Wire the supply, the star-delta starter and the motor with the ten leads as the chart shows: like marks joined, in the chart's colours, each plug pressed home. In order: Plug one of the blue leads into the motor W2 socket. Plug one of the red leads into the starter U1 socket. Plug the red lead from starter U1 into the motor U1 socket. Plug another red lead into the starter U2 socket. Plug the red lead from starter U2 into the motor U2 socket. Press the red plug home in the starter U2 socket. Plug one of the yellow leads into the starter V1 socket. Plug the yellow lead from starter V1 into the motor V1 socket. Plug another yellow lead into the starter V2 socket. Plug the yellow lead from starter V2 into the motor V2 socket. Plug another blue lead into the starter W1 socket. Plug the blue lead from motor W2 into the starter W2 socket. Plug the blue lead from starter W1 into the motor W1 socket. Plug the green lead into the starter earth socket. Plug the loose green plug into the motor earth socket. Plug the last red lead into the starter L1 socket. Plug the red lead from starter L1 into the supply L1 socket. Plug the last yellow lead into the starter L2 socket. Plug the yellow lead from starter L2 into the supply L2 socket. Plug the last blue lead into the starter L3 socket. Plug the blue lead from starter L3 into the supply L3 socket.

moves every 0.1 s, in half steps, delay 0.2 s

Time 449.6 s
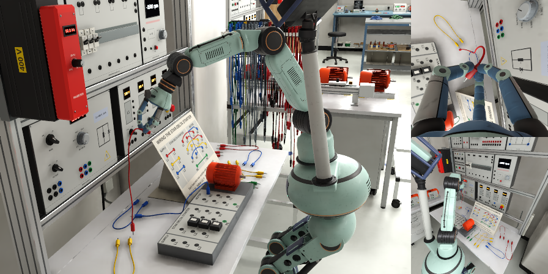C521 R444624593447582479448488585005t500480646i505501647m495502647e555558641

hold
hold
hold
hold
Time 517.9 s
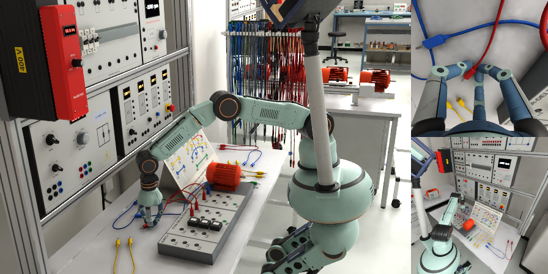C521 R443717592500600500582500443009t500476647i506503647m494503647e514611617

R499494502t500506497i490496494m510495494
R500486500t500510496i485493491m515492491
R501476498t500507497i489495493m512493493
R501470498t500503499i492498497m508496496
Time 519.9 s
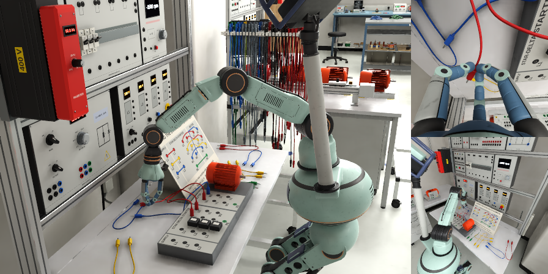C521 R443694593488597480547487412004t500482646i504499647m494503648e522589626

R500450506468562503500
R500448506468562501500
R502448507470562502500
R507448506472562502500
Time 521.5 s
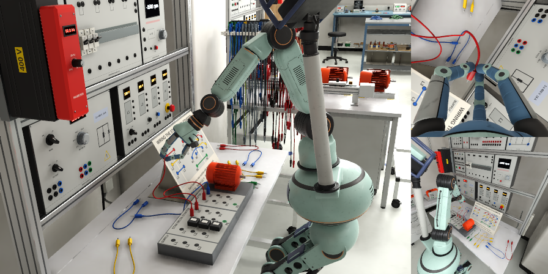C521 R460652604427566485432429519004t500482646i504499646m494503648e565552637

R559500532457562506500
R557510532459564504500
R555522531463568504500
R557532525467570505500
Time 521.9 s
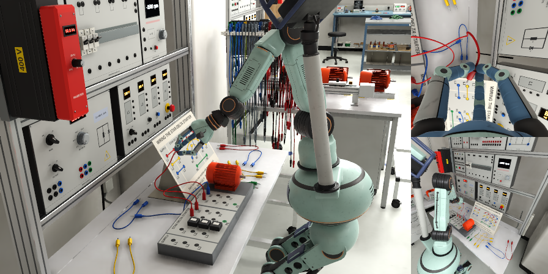C521 R473650611420560500456441568004t500482646i504499646m494503648e575548639

R558542517472570504500
R562552510477572506500
R561558504483574509500
R564566496492574519500
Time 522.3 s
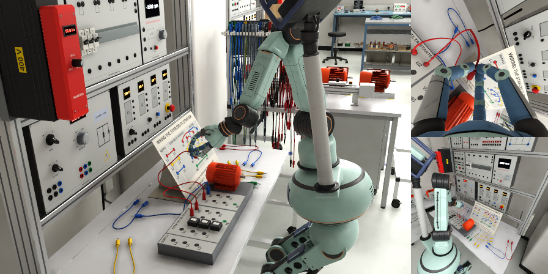C521 R488658618426560529508465593004t500482646i504499646m494503648e570550632

R567574491502572528500
R567582491513560541500
R564586496520548552500
R550590507523534555500
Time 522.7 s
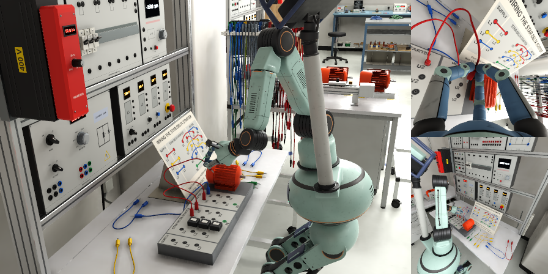C521 R501670619439553559555474580004t500482646i504499646m494503648e558558616

R534590520522522552500
R512572531513512535500
R493548531504504514500
R489526522
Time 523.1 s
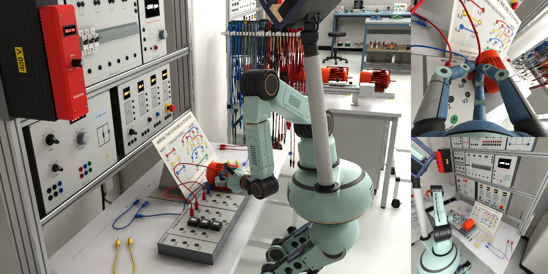C521 R512687622444519580581492559004t500482646i504499646m494503648e540590585

R495510509
hold
hold
hold
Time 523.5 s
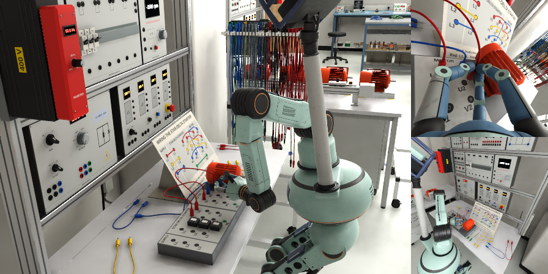C521 R510694627444514582582496557004t500482646i504499646m494503648e535600584

hold
hold
hold
hold
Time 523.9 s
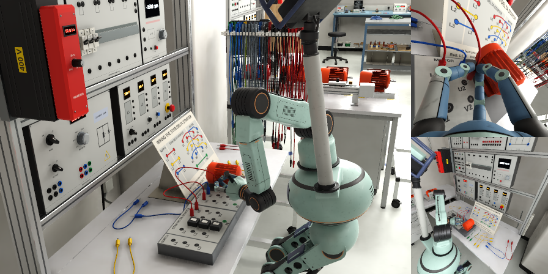C521 R510694626444514582582496557004t500482646i504499646m494503648e535600584

hold
R494508505
R491516508
R491516508
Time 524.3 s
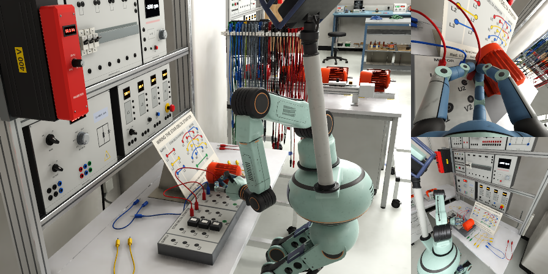C521 R510694627444514582582496557004t500482646i504499646m494503648e534600584

R496510507
R500506506
R501504502
R500504500
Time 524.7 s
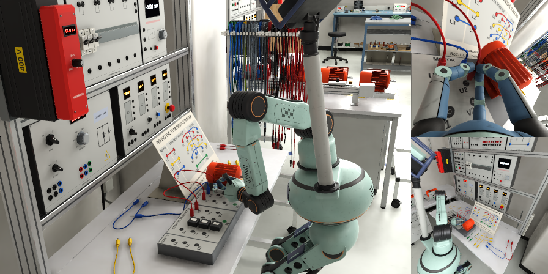C521 R509697628444514582582496557004t500482646i504499646m494503648e532603585

R500506500
Rm510494494
hold
hold
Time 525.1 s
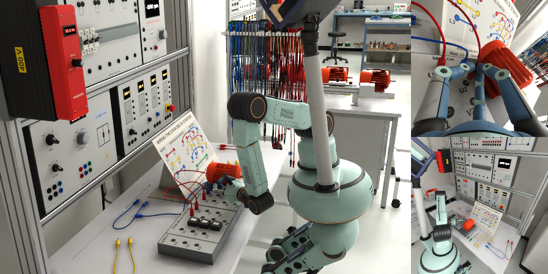C521 R509697628444513582582497557004t500482646i505499646m495503648e532603585

hold
R501504498
hold
R502504499
R505504497i490499496
R506506495
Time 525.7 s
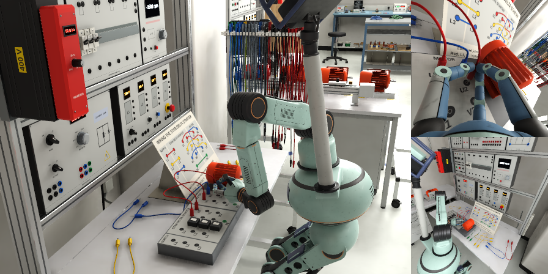C521 R509697628444513582582497557004t500482646i505498646m495503648e532604585

R506506495
R505508497
R505510497
R505510497
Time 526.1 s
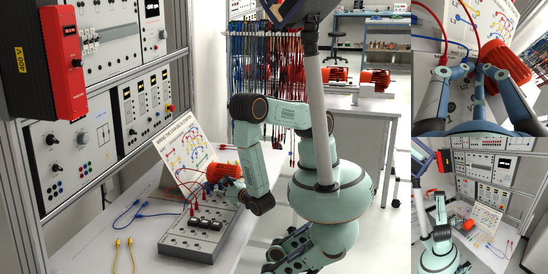C521 R510698627444513582582497557004t500481646i505498647m495503648e533604584

R505508497499502498500
R502508501492502493500
R498508506484500489500
R498506508488500490500
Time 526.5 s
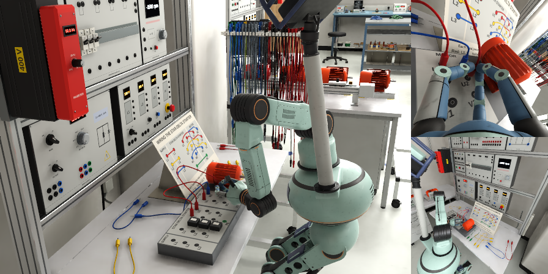C521 R511698626444516581582497557004t500481646i505498647m495503648e534603583

Rt500505499
hold
hold
R499508502
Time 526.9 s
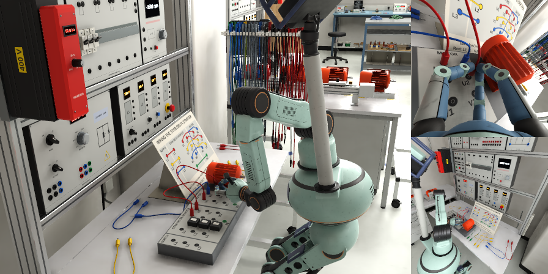C521 R511698626444521580582498557004t500481646i505498647m495503648e535599585

R498506499
R500508500
R499510502
hold
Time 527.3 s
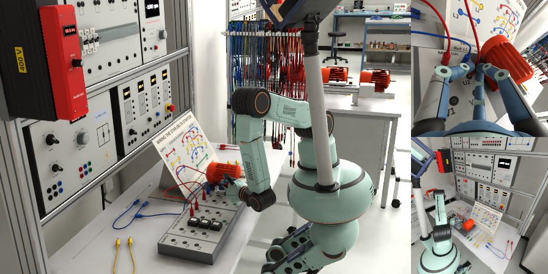C521 R511698625445522580582497557004t500481646i505498647m495503648e535599584

hold
hold
R499506502
R501506498
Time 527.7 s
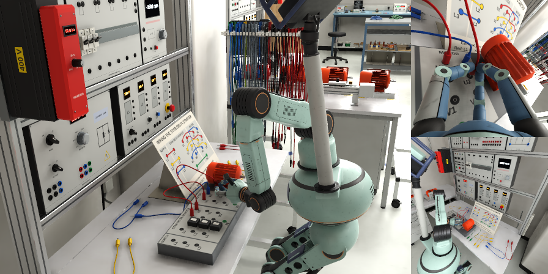C521 R511698625444521580582497557004t500481646i505498647m495503648e535600584

R498508499
R499510502499502498500
R498512506493502494500
R498514508488500490500
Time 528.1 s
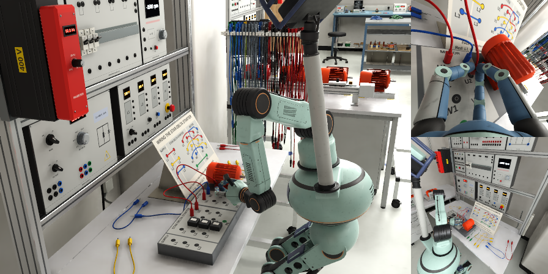C521 R510699624445522580582497557004t500481646i505498647m495503648e535600584

R500518508490500491500
R499522510
R499520510
hold
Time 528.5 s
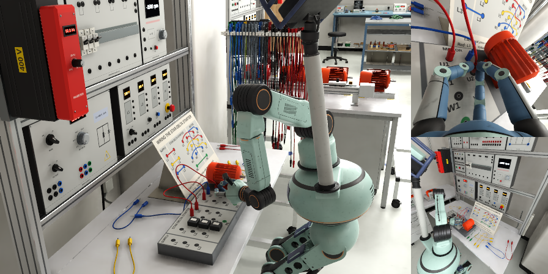C521 R511700623445528579582498558007t500479647i510497648m498502646e536597585

Rt500503499i485499493m507497497
R500500500t500503499m507497496
R500500500t500502501i495505498m498502501
Rt500502502
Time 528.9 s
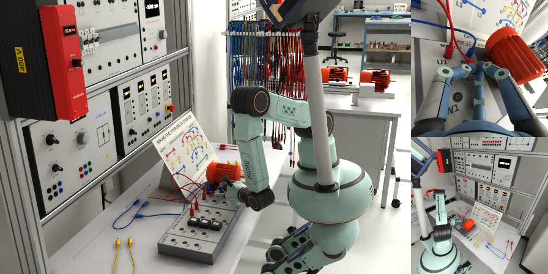C521 R510702625446529579582497557001t500486645i509497648m498500646e535599585

R500498500
Rt500504501i496502499
Rt500505500
Rt500506500
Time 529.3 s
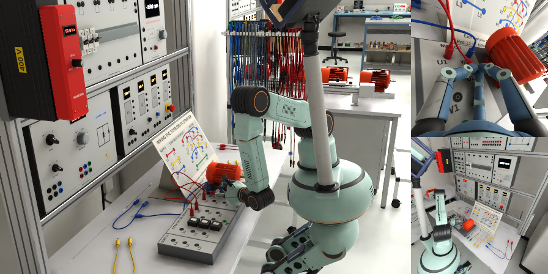C521 R510702625446529579582496557002t500488647i507502647m494503647e535598585

Rt500506499
R501498498t500504498i494498497m505497497
R504492493t500497499i500501498m499501499
R508482486t500487499i511507499m489506499
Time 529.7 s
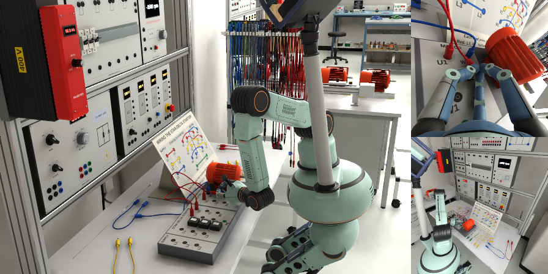C521 R510702625446529579582496557000t500492648i507503648m494504648e535598585

R505466476t500482499i517511499m483510499
R494456465496496499500t500484500m484509500
R477454439482476490500
R462458418468454482500
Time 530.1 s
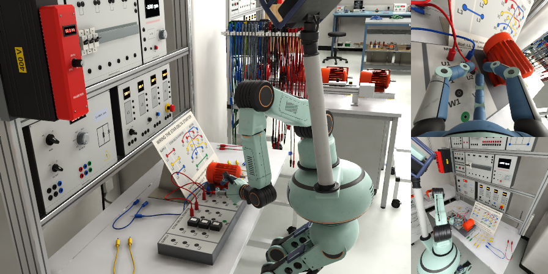C521 R511695620445530578581497558031t500475646i520512647m481511646e540591585

R454464409463442483500
R450470408465436485500
R446474407466434488500
R445476404465432490500
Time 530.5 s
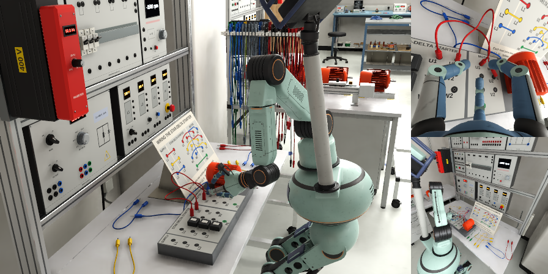C521 R503689602428551547557504582040t500472647i524514647m476514647e548575594

R443476404469430493500
R443472404476430495500
R444460406484428497500
R452442423494428500500
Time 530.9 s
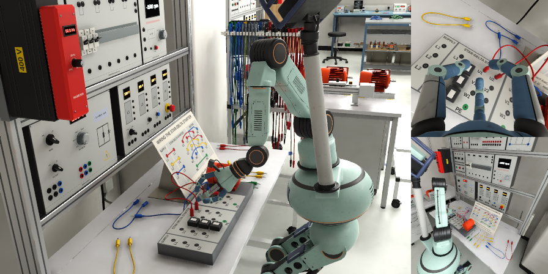C521 R489683576422562490506523597040t500472647i524514647m476514647e552563611

R480418477507436504500
R508402528521444508500
R531408565533452510500
R539430587541460508500
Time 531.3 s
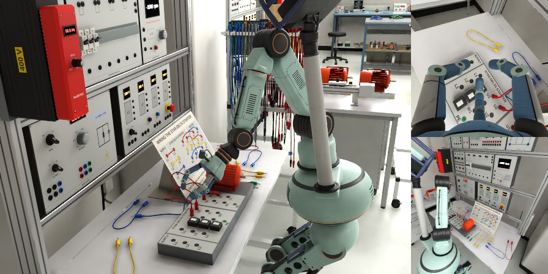C521 R485666568434562458460518590040t500472647i524514647m476514647e561554627

R541466602548468502500
R539502606550474492500
R534538602553474482500
R528566594552472474500
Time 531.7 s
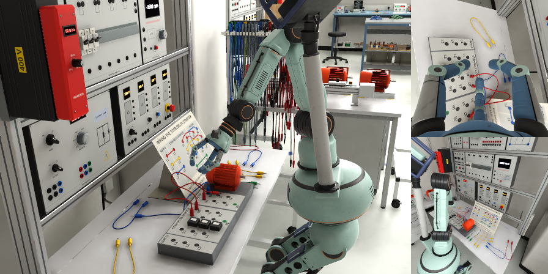C521 R493657586441572463439491579040t500472647i524514647m476514647e577548639

R521578590550470467500
R519580585546466464500
R520582581545462461500
R519578575545458461500
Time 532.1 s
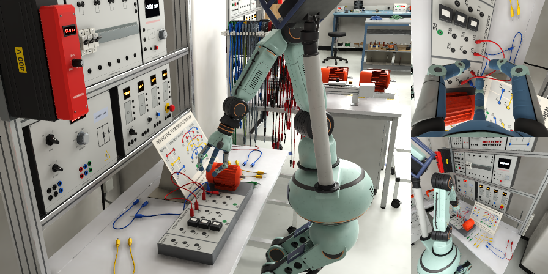C521 R500672606463591482420479556040t500472647i524514647m476514647e576548640

R516574565544456463500
R513568556541458466500
R508554538530470478500
R504536520518484489500
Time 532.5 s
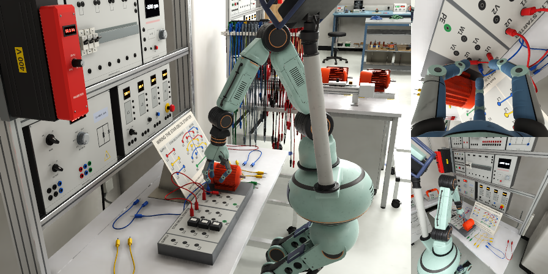C521 R504690624493599509402492518040t500472647i524514647m476514647e556557636

R502518509
R501508504
hold
hold
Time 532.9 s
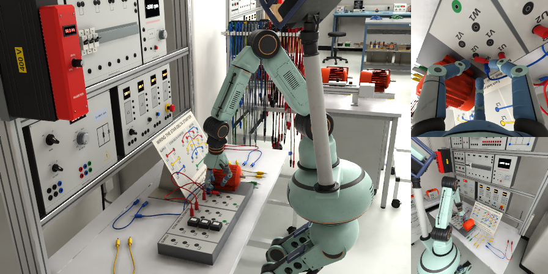C521 R505694626497599517401495510040t500472647i524514647m476514647e550560634

R502504501
R503526503
R503548505
R501548504
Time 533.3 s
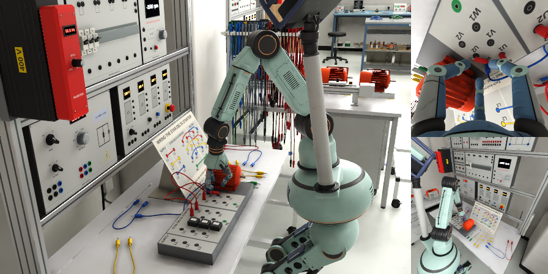C521 R506697627497599517401495510040t500472647i524514647m476514647e549561633

R501534504
R501522504
R499516504
hold
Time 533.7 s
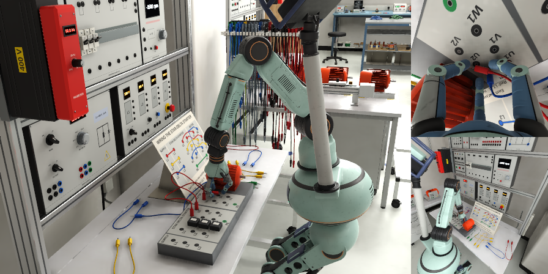C521 R506705628497599517401496510040t500472647i524514647m476514647e543565633

hold
hold
Rt500505500i497498501m505497500
hold
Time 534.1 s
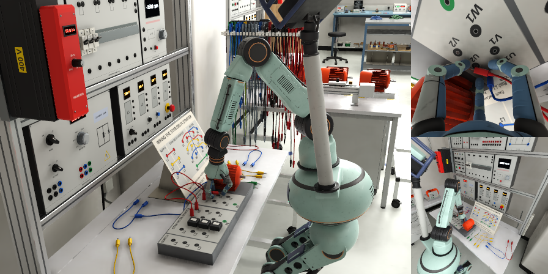C521 R505706628497599516401495510040t500472647i524514646m476514647e542566633

Rt500505500m505497500
Rt500505500i496498500m505497500
Rt500505500i495498500m505497500
Rt500505500m505497500
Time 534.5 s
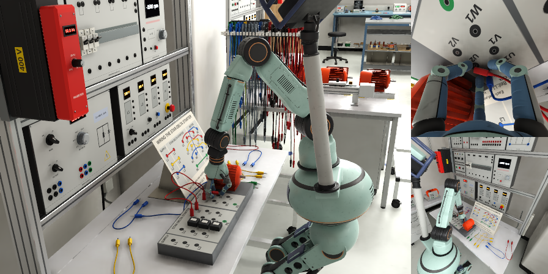C521 R505706628497599516401495510032t500477647i523513647m481511647e542566633

Rt500505500i495497500m505497500
Rt500505500i494497500m505497500
Rt500503500m505497500
R503506503t500502499i497498498m503498498
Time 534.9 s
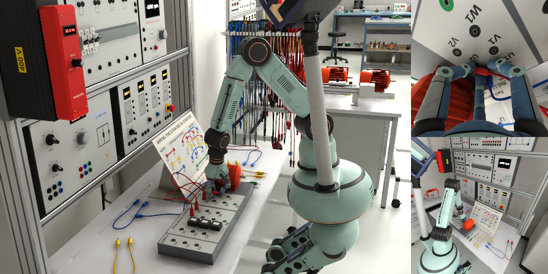C521 R505705628497599516401495510023t500483647i522512647m486508647e542566633

Rt500507496i489494495m510494494
Rt500513493i481490491m516489489
Rt500516491i480489489m520486486
Ri484493492m520485486
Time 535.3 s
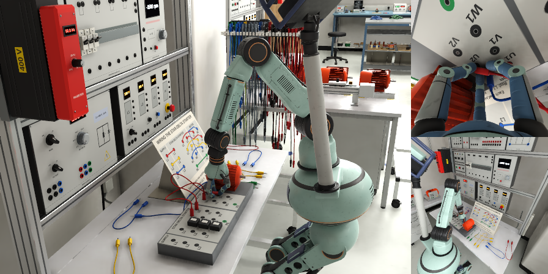C521 R506706628497599516401495510016t500486646i517509645m488509647e542566633

Rt500513493i487496493m521484485
Rt500512494i489501496m519484486
Rm518483486
hold
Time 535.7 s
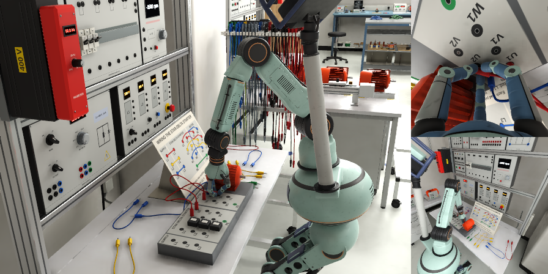C521 R506706628497599517401496510011t500488644i513504643m489509647e542566632

R498498499i489502496m518482485
R498496499
R499490498i489501496m520483484
R501486498t499505498i489498495m519492488
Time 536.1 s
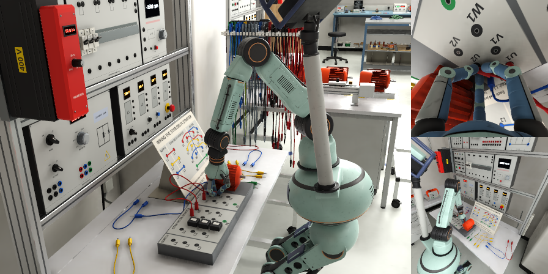C521 R506705628497599517401495510005t500493642i511507643m490501644e542566633

R501480498t500504498i489492493m516499492
R501474498i490492493
R501470498t500506498i492492495m518497491
R501468498
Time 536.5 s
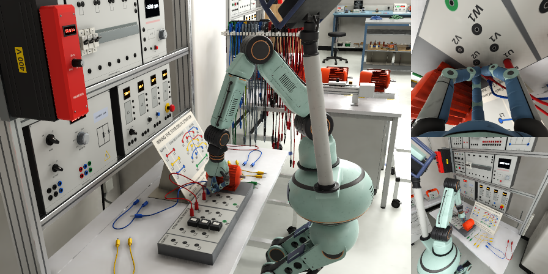C521 R506701628497599517401495510000t500496641i506506641m491499644e546563633

R499474498t500495505i506501506m502505503
Rt500496504i505500505m503504502
Rt500498504i503499504m504503502
Rt500502502i498498501m506500500
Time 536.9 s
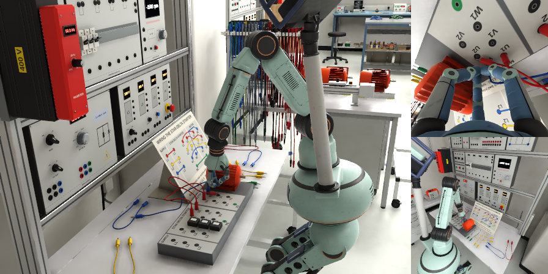C521 R506696627497599517401495510002t500494644i508507644m489501646e549561634

R500500500t500504500i496498500m506498499
R500492500t500490500i505503500m494505499
R500472500t500484499i513507500m486508498
R499448496499506502500t500482500
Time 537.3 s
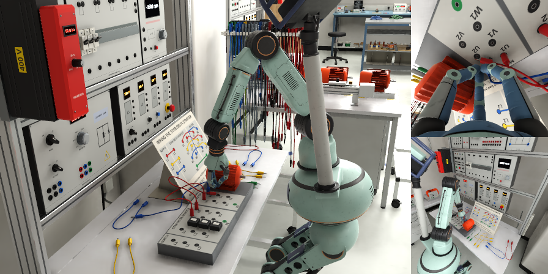C521 R506695627497599517401495510002t500493647i509506647m492504648e550560634

R500420485497528510500t500489500m490506500
R497404474493548517500
R494398463487560521500
R485406460484564520500
